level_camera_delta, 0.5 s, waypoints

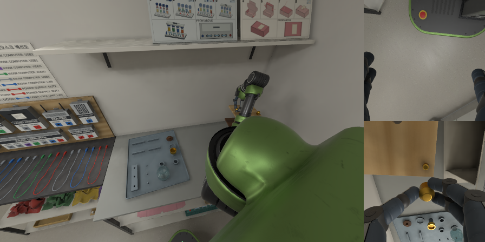R 367 465 663, 2 100 0, 21 0 -98, 12, tips 0 -14 145, 12 13 146, -12 16 146. L -184 874 -217, -9 99 8, 72 13 -68, 126, tips 0 75 145, 12 -74 147, -12 -74 147. Base. Head -47 41. Camera 1617, 0 65 76, 100 0 0

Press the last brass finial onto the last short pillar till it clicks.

R528516504497508501488t500504499i500498500m500495499 L499500499500500500500 B500500500
